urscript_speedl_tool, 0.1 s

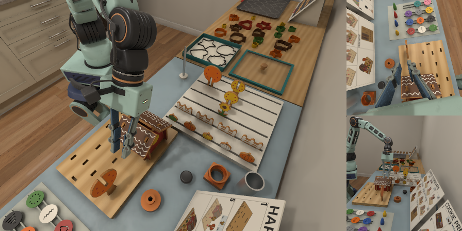R -135 410 211, -22 90 -38, -89 -3 45, 22. Base. Camera 609, 0 79 61, 100 0 0

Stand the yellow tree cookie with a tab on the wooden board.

speedl(in_tool([-0.186, -0.106, -0.081, 0.13, -0.13, -0.58]), a=5)
rq_move(215)
set_base([0.000, 0.000, 0.00])
